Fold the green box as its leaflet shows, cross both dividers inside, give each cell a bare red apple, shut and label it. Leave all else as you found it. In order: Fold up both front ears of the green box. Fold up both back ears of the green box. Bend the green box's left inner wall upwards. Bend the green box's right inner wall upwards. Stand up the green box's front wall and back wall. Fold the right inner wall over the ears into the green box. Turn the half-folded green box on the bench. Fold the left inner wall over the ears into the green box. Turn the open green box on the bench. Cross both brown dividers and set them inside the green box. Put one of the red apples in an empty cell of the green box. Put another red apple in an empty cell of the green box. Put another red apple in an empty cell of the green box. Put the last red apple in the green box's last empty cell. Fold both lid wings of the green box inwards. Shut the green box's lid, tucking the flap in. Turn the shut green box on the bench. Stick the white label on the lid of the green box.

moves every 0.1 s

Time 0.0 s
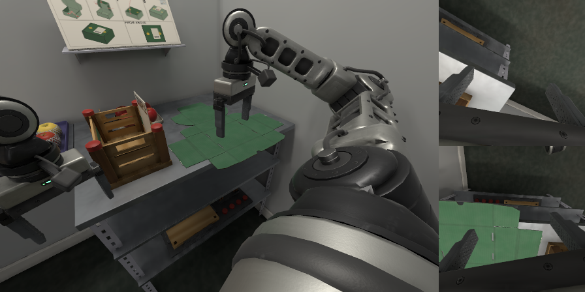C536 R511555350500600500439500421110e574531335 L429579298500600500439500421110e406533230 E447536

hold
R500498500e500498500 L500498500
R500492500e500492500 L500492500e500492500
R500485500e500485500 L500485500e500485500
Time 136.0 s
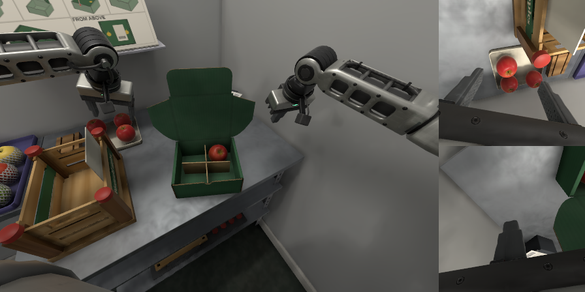C546 R546583361492592538403502474000e594542283 L419577357465590524407470478084e390521291 E513546

L480534537505492496503
L482538535505490493500e512509515
L485542531504489492500
L486545526504488491500
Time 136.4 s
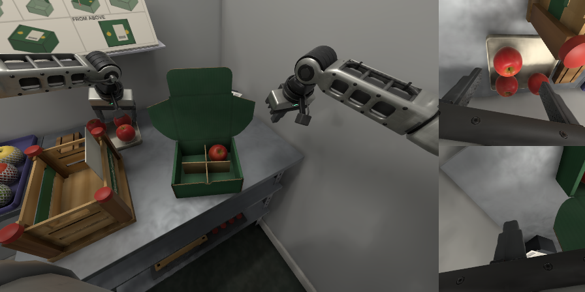C546 R546583361492592538403502474000e594542283 L410593372469592525409479464087e394525296 E513546

L490537518503490492500
L496518509502494495500
hold
L502500500
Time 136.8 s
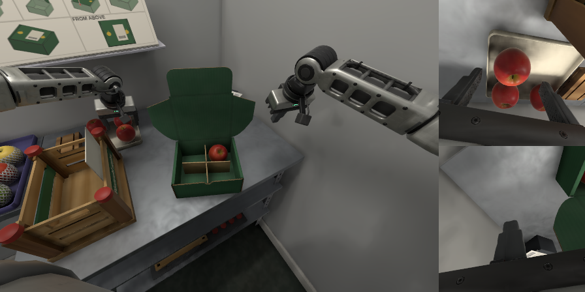C546 R546583361492592538403502474000e594542283 L407602377473593524412487455087e397529299 E513546

hold
hold
L496512503
L492523506
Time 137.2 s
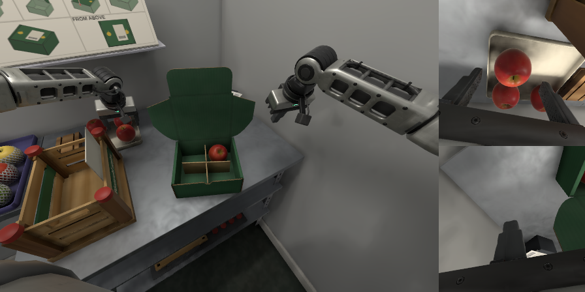C546 R546583361491592538403502474000e594542283 L407604377473593525412487455087e397530300 E513546

L491529508
L492527507
L495516504
hold
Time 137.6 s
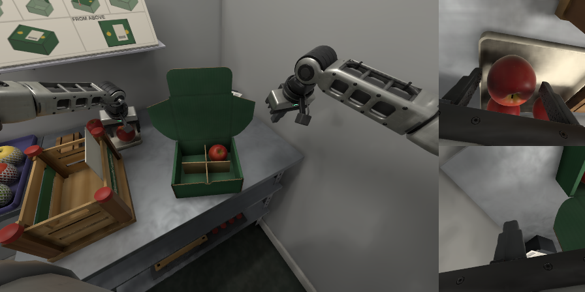C546 R546583361492592538403502474000e594542283 L404614380473593524412487455087e401535302 E513546

L500500500
L500500500500500500496
hold
L501500500500500500496
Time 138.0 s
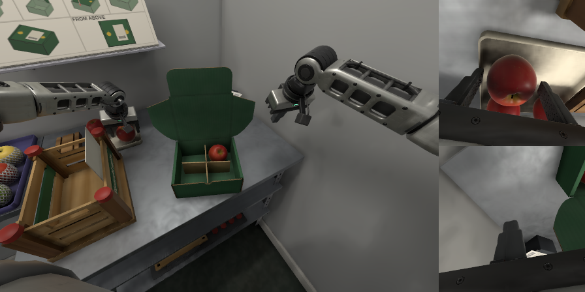C546 R546583361492592538403502474000e594542283 L404614380473593524412487455083e401535302 E513546

hold
L500500500500500500496
hold
L500500500500500500496
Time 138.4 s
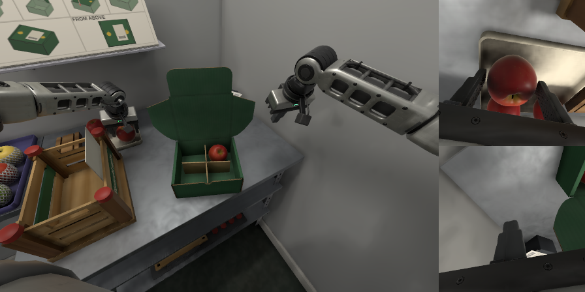C546 R546583361492592538403502474000e594542283 L404614380473593524412487455075e401535302 E513546

hold
L500500500500500500496
hold
L500500500500500500496
hold
L500500500500500500496
hold
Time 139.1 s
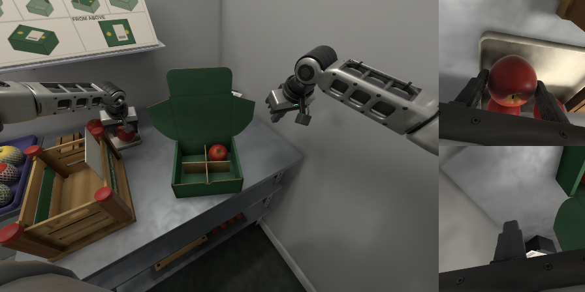C546 R546583361492592538403502474000e594542283 L404614380473593524412487455069e401535302 E513546

hold
L500493500
L501483499500501500500
L508469496502507501500
L517459490503513501500
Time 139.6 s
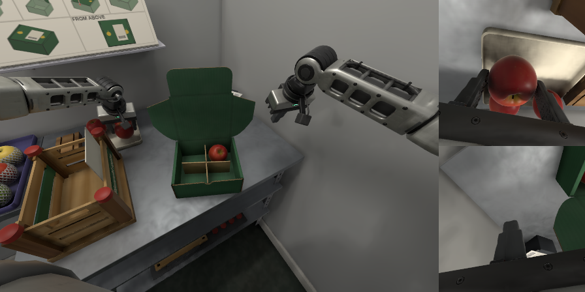C546 R546583361492592538403502474000e594542283 L405608379474593526410487458069e398531300 E513546

L525458482502515500500
L529463475500515499500
L531468469498516498500
L531472464496516497500e484490479
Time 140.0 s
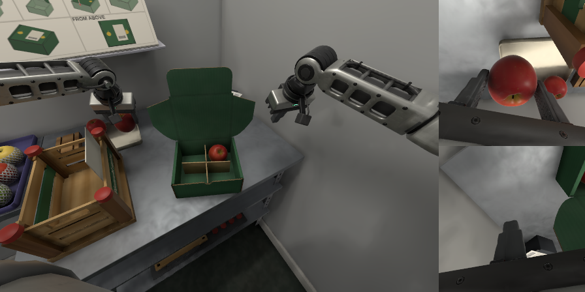C546 R546583361491592538403502474000e594542283 L417591369482593533403488480069e389526291 E513546

L531476460495516496500
L531481458494517496500
L533487458493517497500
L537491460493517498500
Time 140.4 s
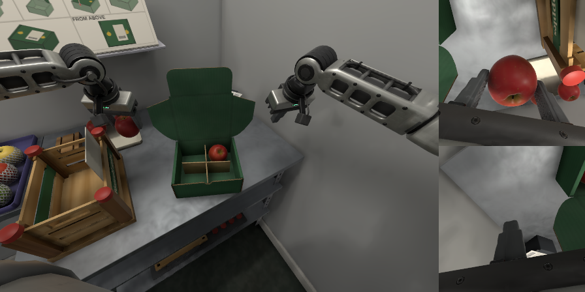C546 R546583361491592538403502474000e594542283 L430583352494596528400492505069e384524284 E513546

L542497465494517500500
L547501471495518501505
L551506481495516502500e523490529
L552509491496515503500e531489536
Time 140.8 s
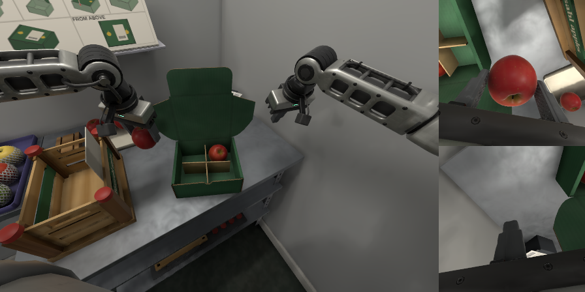C546 R546583361492592538403502474000e594542283 L450583339499598522405492530068e389522290 E513546

L552510503498514504500e538492539
L551512511499513503500e543496538
L547515519500513503500
L540517522501513502500
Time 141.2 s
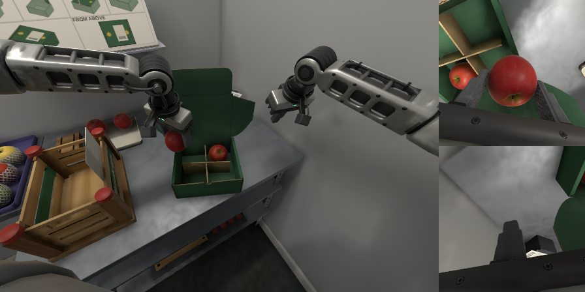C546 R546583361492592538403502474000e594542283 L471589343497598520413488549068e407520306 E513546

L524511515501508501500
L508503506
hold
hold
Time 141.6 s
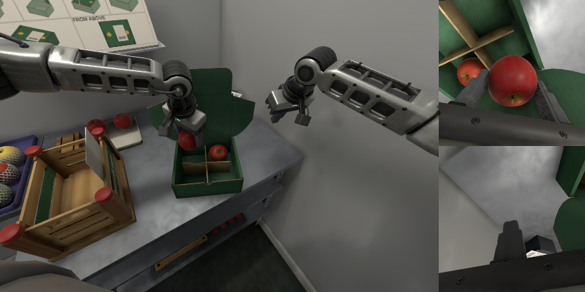C546 R546583361492592538403502474000e594542283 L477592347498598521417487554068e413521310 E513546

hold
hold
L499513500
L499527500
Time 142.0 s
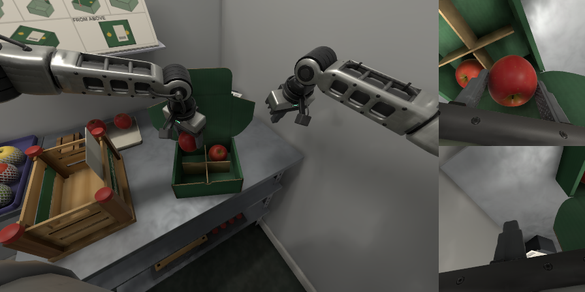C546 R546583361492592538403502474000e594542283 L477596347498598521417487554068e413522310 E513546

L499535500
L500534501
L505526501
L509516500
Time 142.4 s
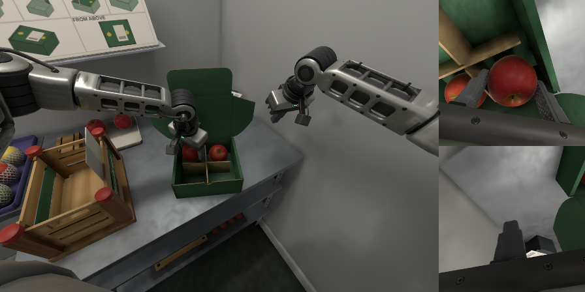C546 R546583361492592538403502474000e594542283 L478608347498598521417487554068e416529312 E513546

L507507500
L502503500
L496502500
L493504499
